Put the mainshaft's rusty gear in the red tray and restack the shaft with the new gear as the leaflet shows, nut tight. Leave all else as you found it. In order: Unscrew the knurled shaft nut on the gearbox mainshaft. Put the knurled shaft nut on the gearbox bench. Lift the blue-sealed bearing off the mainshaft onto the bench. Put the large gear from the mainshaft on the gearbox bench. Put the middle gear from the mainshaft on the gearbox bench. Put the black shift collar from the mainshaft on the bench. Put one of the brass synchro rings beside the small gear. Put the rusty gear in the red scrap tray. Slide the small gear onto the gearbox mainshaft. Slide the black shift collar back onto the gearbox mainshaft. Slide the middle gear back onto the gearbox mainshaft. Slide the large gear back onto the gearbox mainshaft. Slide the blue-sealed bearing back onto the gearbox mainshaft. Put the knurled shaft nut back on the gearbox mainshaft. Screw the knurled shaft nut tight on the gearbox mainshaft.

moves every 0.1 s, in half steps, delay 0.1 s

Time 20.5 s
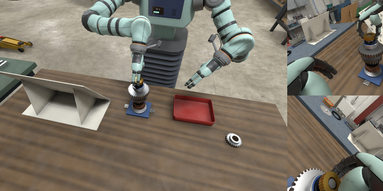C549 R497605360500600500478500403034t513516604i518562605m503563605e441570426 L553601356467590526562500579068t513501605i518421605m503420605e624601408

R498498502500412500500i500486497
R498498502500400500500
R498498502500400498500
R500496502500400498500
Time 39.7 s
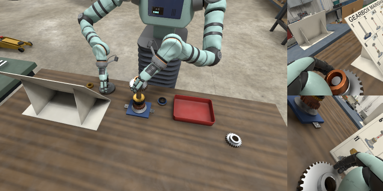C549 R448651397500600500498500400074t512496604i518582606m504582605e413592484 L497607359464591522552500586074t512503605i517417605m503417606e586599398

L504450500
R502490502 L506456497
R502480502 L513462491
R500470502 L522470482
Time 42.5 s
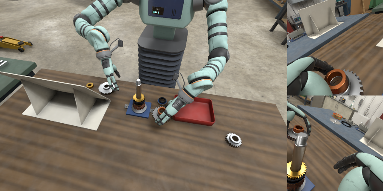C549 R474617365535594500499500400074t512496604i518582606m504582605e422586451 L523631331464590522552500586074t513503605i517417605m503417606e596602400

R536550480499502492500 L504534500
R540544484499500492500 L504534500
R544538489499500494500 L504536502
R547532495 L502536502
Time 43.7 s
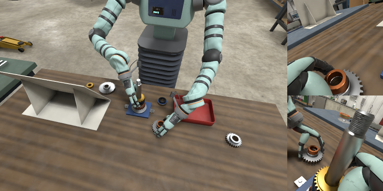C549 R496636359542591500499500400074t512496604i518582606m504582605e437599445 L523654331463591522552500586074t512503605i517417605m504417605e591605403

hold
hold
hold
hold
R496498502
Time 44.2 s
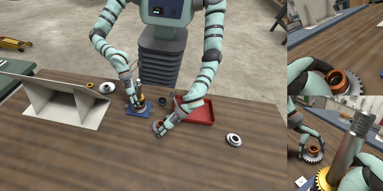C549 R496636359542591500499500400074t512496604i518582606m504582605e437599445 L523654331463591521552501586074t512503605i517417605m504417605e591605403

hold
hold
L502494502500500500500
hold
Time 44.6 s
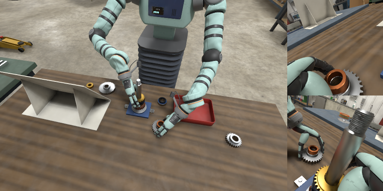C549 R496636359542591500499500400074t512496604i518582606m504582605e437599446 L523654331463591521551501586074t512503605i517417605m504417605e591606403

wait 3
L502492502500500500500
hold
Lt504469499m499511500
hold
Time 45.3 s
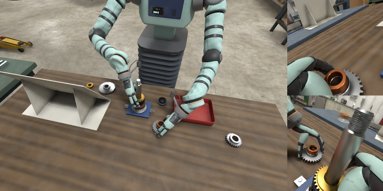C549 R496636359542591500498500400074t512496604i518582606m504582605e437599446 L524654331463591521552501586074t512503605i518417605m504417605e591606403

Rt500504500i500497500m500496500 L500496504t502479501i500515502m499507500
Rt500510500i500492500m500491500 Lt500495501i500503501m500502500
Rt500512500i500489500m500488500 Lt499500500i500499500m501499500
Rt500511500i500490500m500488500 Lt499501500i500499500m501498500
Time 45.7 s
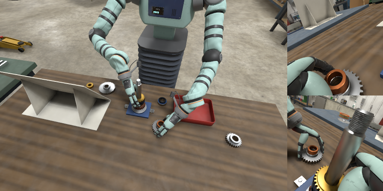C549 R496636359542591500498500400058t512504605i518575606m504574605e437598446 L524654331463591520551502586077t512505604i517415605m503416605e591606403

Rt500511500i500490500m500489500 Lt500501500i500499500m501498500
Rt500502500i500500499m500500499 Lt500501500i500498500m500497500
Rt501516499i500493500m500497499 Lt500504499i500497499m500496500
Rt502528496i499485499m500492498 Lt501505499
Rt502534493i499480498m500489498 Lt501504499
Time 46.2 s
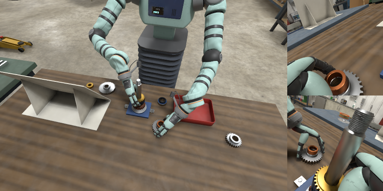C549 R496636359542591500499500400053t512506605i518572605m504571605e437599446 L523654331463591521551501586081t512508604i517413605m504412605e591606403

Lt501501500
Rt503534492i499478496m500487497 Li501496499
hold
Li501496499
Li500498499
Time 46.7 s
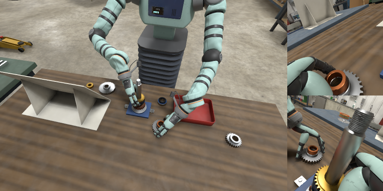C549 R496636359542591500499500400051t512508605i518572605m503571605e437598446 L523654331463591521552501586081t513510603i518411604m504411605e591606403

hold
R502494502
R502490502
R500486502
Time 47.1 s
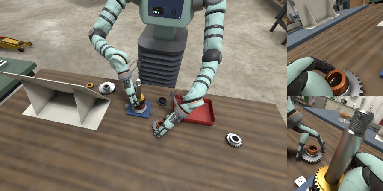C549 R496636359542591500499500400051t512508605i517572605m503571605e437598445 L523654331463591521552501586081t513510603i518410604m504411605e591606403

R500478502 L502496502i500501500
R502468502
R500454502
R500442502
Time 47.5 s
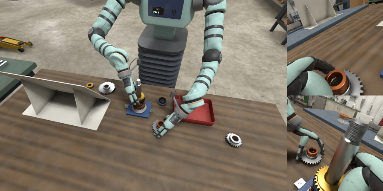C549 R496632359542591500498500400051t512508605i517572605m503571605e436597445 L524654331463591521552501586081t513510603i518411604m504411605e591606403

R500434502
R500432502
R502430502
R500432502
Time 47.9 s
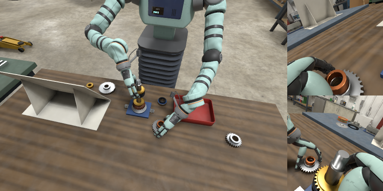C549 R496618359542591499498500400051t512507605i517571605m503570605e433590442 L524654331463591521552501586081t513510603i518411604m504411605e591606403

R500432502
R502432502
R500434502t502534492m502488498
R500442504
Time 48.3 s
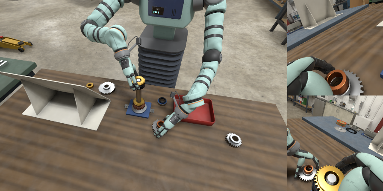C549 R496604359542591499498500400051t512507605i517571605m503570605e431582438 L523654331463591521552501586081t513510603i518411604m504411605e591606403

R497454508
R490462519
R480470532
R471480545
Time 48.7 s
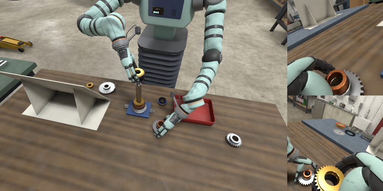C549 R494596362542591499498500400051t511508605i518571605m504571605e427578440 L524654331463591521552501586081t513510603i518411604m504411605e591606403

R466490553
R463502556
R461514556 L500492502
R466526553 L502484502
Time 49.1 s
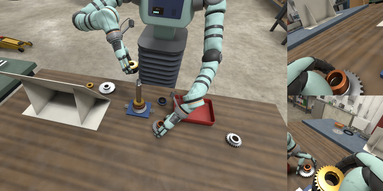C549 R487595373542591499498500400051t511508605i518571605m504571605e418578451 L523654331463591521552501586081t513510603i518411604m504411605e591606403

R471536545 L504474500502500498500
R476542538 L504460500
R480548532t505534492m500487498 L506450501
R485550526 L503446506
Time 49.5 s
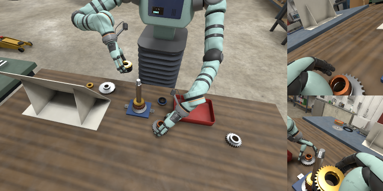C549 R480605382542591499498500400051t511508605i518571605m504571605e414583462 L524648331464591522551500586081t513510603i518411604m504411605e594604402

R489552523e504536537 L498448514
R490554519e508538533 L491454523
R492554515e507532527 L484460532
R494556513e509530523 L477466544
